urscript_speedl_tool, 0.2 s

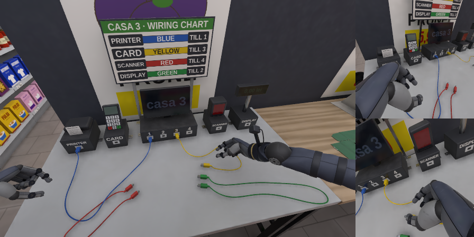R 175 530 414, -81 59 2, 20 25 95, 16, tips 15 25 124, 15 69 126, 7 44 75, -10 40 66, -22 39 60. L -406 454 227, 64 76 11, 4 11 -99, 13, tips 14 -27 124, 15 -67 125, 7 -44 74, -10 -40 66, -21 -39 59. Base. Head -12 40. Camera 632, 0 64 77, 100 0 0

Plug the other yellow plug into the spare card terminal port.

speedl(in_tool([-0.053, -0.014, 0.000, -0.18, -0.50, -0.51]), a=5) # right
rq_move(212) # right
set_thumb([0.000, 0.000, 0.000]) # right
set_index([0.000, 0.000, 0.000]) # right
set_middle([0.000, 0.000, 0.000]) # right
set_ring([0.000, 0.000, 0.000]) # right
set_little([0.000, 0.000, 0.000]) # right
speedl(in_tool([0.000, 0.000, 0.000, 0.00, 0.00, 0.00]), a=5) # left
rq_move(220) # left
set_thumb([0.000, 0.000, 0.000]) # left
set_index([0.000, 0.000, 0.000]) # left
set_middle([0.000, 0.000, 0.000]) # left
set_ring([0.000, 0.000, 0.000]) # left
set_little([0.000, 0.000, 0.000]) # left
set_base([0.000, 0.000, 0.00])
set_head([0.00, 0.00])
